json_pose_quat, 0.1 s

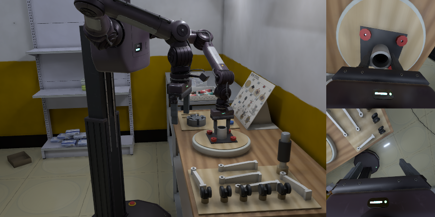R 442 -321 337, 0 0 -100, 0 -100 0, 110. L 476 200 82, 0 0 -100, -86 -51 0, 52. Base. Camera 797 -1302 693, -38 88 -30, 92 39 -3
{"right": {"position": [0.442, -0.321, 0.337], "rotation": [0.000, 1.000, 0.000, -0.001], "gripper": 0.110}, "left": {"position": [0.476, 0.200, 0.082], "rotation": [0.000, 0.870, -0.494, 0.000], "gripper": 0.052}, "base": [0.000, 0.000, 0.000]}

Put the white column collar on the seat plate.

{"left": {"position": [0.476, 0.200, 0.081], "gripper": 0.069}}
